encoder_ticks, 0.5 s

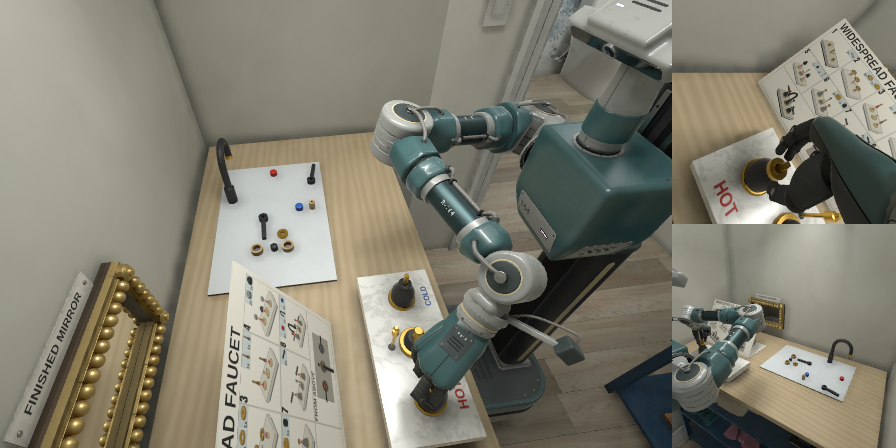R joints 102 -10 -93 99 63 -77 82, 391 290 126, 2 -1 -100, 85 53 1, 34, tips 16 22 124, 24 71 125, 7 72 126, -10 42 61, -21 39 57. Torso joints 583. Base. Camera 566 456 717, -7 -67 -74, -99 12 -2
3212,1931,995,3170,2770,1168,2979,34,16,22,124,24,71,125,7,72,126,-10,42,61,-21,39,57,583,0,0,2048

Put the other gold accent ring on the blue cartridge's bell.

3238,1938,1033,3161,2805,1141,2961,35,15,22,124,24,71,125,7,72,126,-10,41,65,-21,39,59,583,0,0,2048
